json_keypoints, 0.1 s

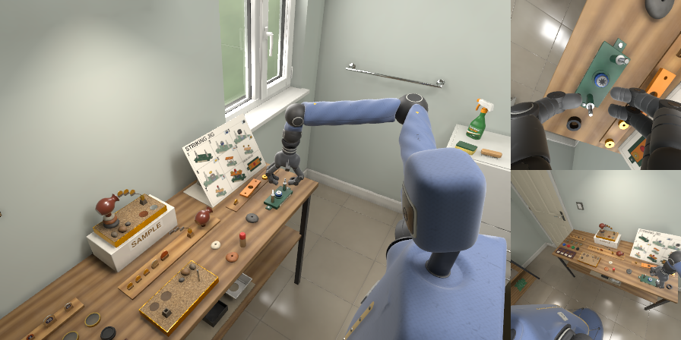R 673 -545 80, 10 1 -100, 90 43 9, 41, tips 0 -33 158, 15 31 160, -15 31 160. Base. Camera 120 515 995, 45 -68 -58, -83 -55 0
{"arm": {"points": [661.0, -546.3, 199.9, 645.2, -557.9, 77.6, 700.3, -531.2, 83.3], "thumb": [0.0, -32.8, 158.2], "index": [15.2, 31.2, 160.0], "middle": [-15.2, 31.1, 159.6]}, "base": [0.0, 0.0, 0.000]}

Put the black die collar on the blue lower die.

{"arm": {"points": [662.4, -571.9, 219.3, 649.5, -592.2, 97.2, 707.4, -561.8, 103.7], "thumb": [0.0, -34.7, 158.3], "index": [15.2, 33.2, 159.9], "middle": [-15.2, 33.5, 159.8]}}
